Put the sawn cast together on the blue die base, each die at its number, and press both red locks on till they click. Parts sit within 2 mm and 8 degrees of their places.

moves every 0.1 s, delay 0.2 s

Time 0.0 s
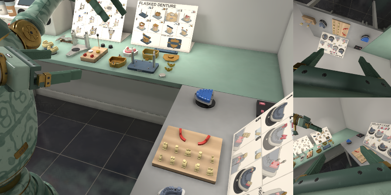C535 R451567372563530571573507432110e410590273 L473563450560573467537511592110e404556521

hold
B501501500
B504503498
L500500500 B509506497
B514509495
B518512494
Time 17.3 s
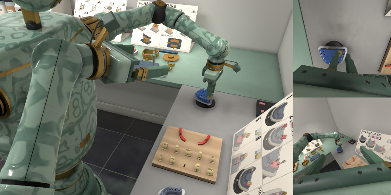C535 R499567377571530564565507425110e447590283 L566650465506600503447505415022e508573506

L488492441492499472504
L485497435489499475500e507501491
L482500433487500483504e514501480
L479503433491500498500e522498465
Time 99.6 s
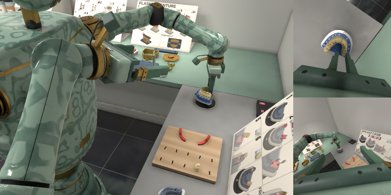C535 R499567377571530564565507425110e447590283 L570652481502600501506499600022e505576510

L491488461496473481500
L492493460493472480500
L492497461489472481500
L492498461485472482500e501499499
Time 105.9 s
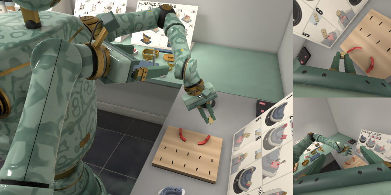C535 R499567377571530564565507425110e447590283 L558648422547586483412548499015e513575498

L514496538522528494500
L514497539522528495500
L514496539522528496500
L513497539522528500500
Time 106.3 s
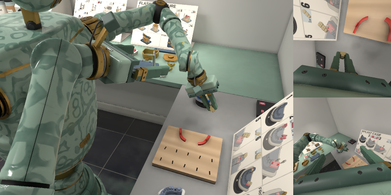C535 R499567377571530564565507425110e447590283 L563646438550586490427548549015e508574506

L512497539521528505500
L511498538519528510500
L510498538516528515500
L509499539513528519500
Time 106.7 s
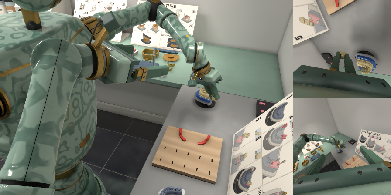C535 R498567377571530564565507425110e447590283 L568645455543590497453525585015e504573512

L509500539510528520500e508497491
L510503539506528520500e509498488
L510506538502526518500
L509510533501522512500
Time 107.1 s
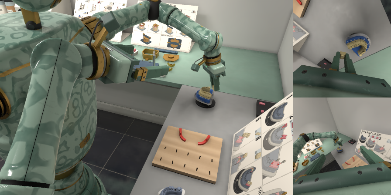C535 R499567377571530564565507425110e447590283 L573646473513599500493501600015e506572509

L507514526500517506500
L504515516500509503500
L502514507500503501500
L501509502
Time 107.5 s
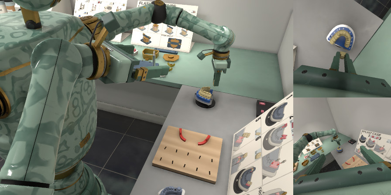C535 R499567377571530564565507425110e447590283 L575650484500600498516502599015e509576505

L500505500
hold
hold
hold
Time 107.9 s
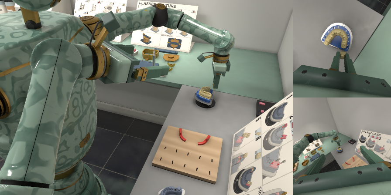C535 R499567377571530564565507425110e447590283 L576654484499600498517502599015e510578504

L498500500
L497502500
L495503501
L495503500
L495503500
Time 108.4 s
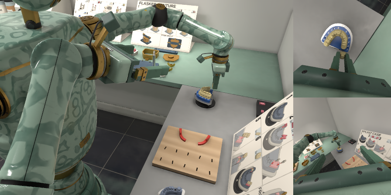C535 R499567377571530564565507425110e447590283 L575655485499600498517502599015e509578505

L496503500
L497503501
L498502501
L499502500
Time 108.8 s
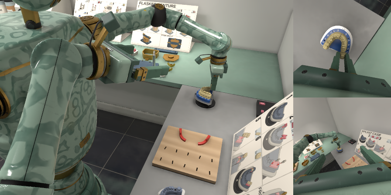C535 R499567377571530564565507425110e447590283 L573656485499600498517502599015e508578506

L499502500
L499502500
L499502500
L499502500
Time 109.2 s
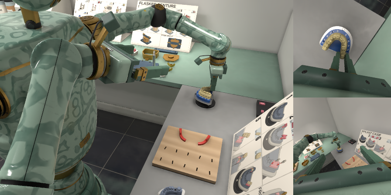C535 R499567377571530564565507425110e447590283 L573657485499600498517502599015e508579506

L500503500
L500504500
L500504500
L500503500
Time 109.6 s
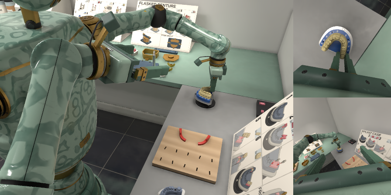C535 R499567377571530564565507425110e447590283 L573659485499600498517502599015e508579506

hold
hold
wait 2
L499501500500500500515
L499501500500500500507
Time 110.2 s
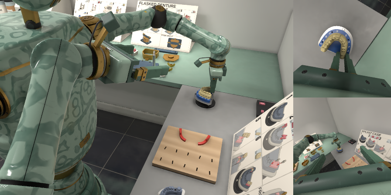C535 R498567377571530564565507425110e447590283 L573660485499600498517502599015e509580506

hold
L500499500
L500496500
L500489499
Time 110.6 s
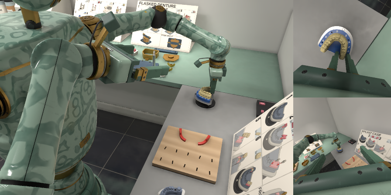C535 R499567377571530564565507425110e447590283 L573660485499600498517502599022e509580506

L498482496500497500500
L496476489500492499500e498486503
L495476481500484496500
L495479472500476491500
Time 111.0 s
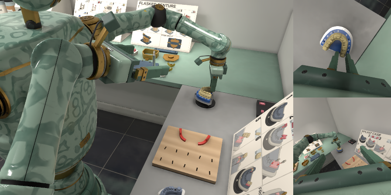C535 R499567377571530564565507425110e447590283 L573654483500600498512502599022e508577507

L494485467499471487503
L494490466496469485500
L495494468493469484500e494501507
L496496469491469484500
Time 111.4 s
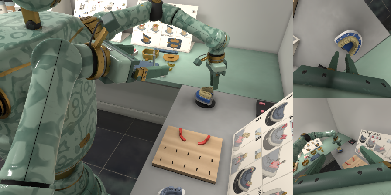C535 R499567377571530564565507425110e447590283 L571647472515599500479503598025e505572510

L496498470488469484504
L496499469485470486500
L494500470483470489500
L494500470481470492500
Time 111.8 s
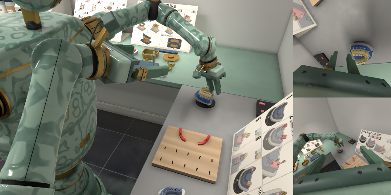C535 R499567377571530564565507425110e447590283 L570646459538592499442525578029e504573511

L493500470481470496504
L492502470481471503500
L491503471482471509500
L490503471483470513500
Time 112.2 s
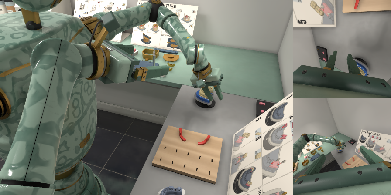C535 R498567377571530564565507425110e447590283 L567647444548588495418547532033e508574507

L489503471486470516503e516492473
L489503471489471518500
L488504471492471519500
L487506471495470519500
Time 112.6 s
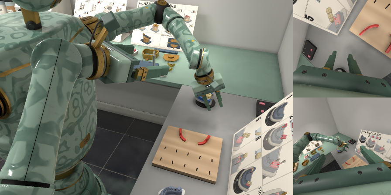C535 R499566377571530564565507425110e447589283 L563648432531595493406530485036e514572496

L488507469498469518500
L487510468500469516500
L488513469501471513500
L491517473501476509500
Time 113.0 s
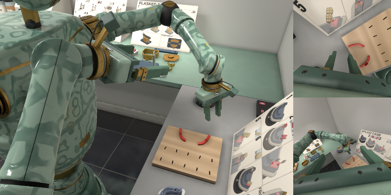C535 R499567377571530564565507425110e447589283 L558651419508600498418506443036e521571479

L494519481501484505500
L497517490500492501500e503506485
L498512496
hold
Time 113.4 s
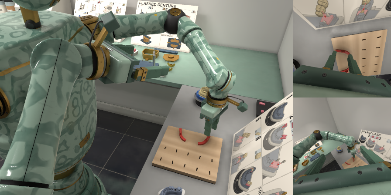C535 R499567377571530564565507425110e447590283 L555658411500600501434500425036e523574468

L499501500500501500500
hold
hold
L500502502
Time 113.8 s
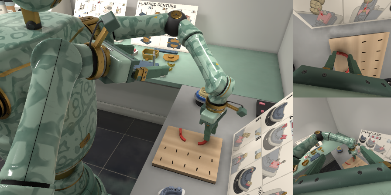C535 R498567377571530564565507425110e447590283 L555660410500600500435500424036e523574467

L499504503499501500494
L499508503
L499511502500500500496
L499511500
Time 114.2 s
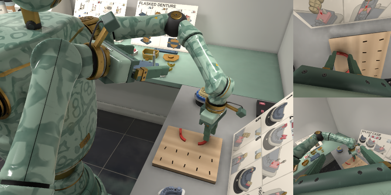C535 R498567377571530564565507425110e447590283 L555662411500600500434500425030e523576468

L500509500500500500496
L500505500
L499503500
L499501500
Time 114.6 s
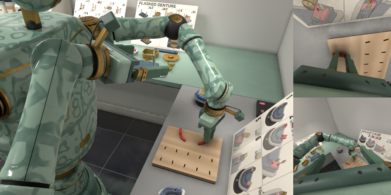C535 R499567377571530564565507425110e447590283 L555666411500600500434500425022e523578467

hold
L500499500500500500478
hold
hold
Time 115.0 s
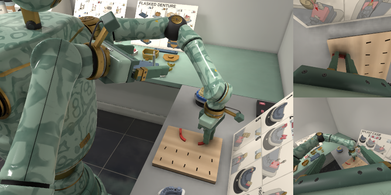C535 R499567377571530564565507425110e447590283 L555667411500600500434500425015e523578467

hold
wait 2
L499492501
L499484503500501499500
L501477508499507497500
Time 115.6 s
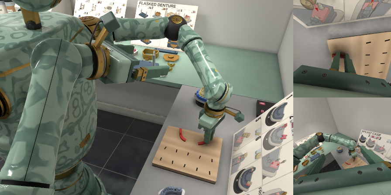C535 R499567377571530564565507425110e447590283 L555666411500600500434500425015e523578468

L502474515499514495500
L504473525498521490500
L505475532498526484500
L506480535500528480500
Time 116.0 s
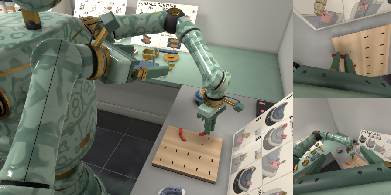C535 R499567377571530564565507425110e447590283 L556654419511599496419507442015e521572478

L506484536503529479500e480495546
L506488537507530482500e479498541
L505490539511530487500e479502537
L503493541514530496500
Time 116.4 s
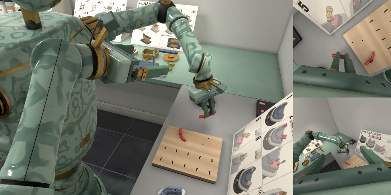C535 R499567377571530564565507425110e447590283 L559648432533594492408530477015e513570498

L501496542516530504500
L499497541515529512500
L498499540512529517500
L498500541509528518500
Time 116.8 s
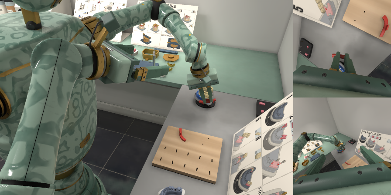C535 R498567377571530564565507425110e447590283 L559646452524597498407523529015e506571509

L498503541506527517500
L499508536503523513500
L500512529502517508500
L500515518501510503500
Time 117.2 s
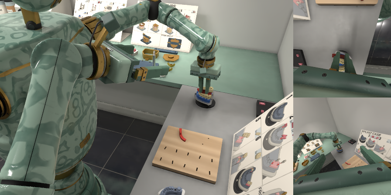C535 R499567377571530564565507425110e447590283 L558648466503600499420503559015e504573512

L500513508
L500509502
L500505500
hold
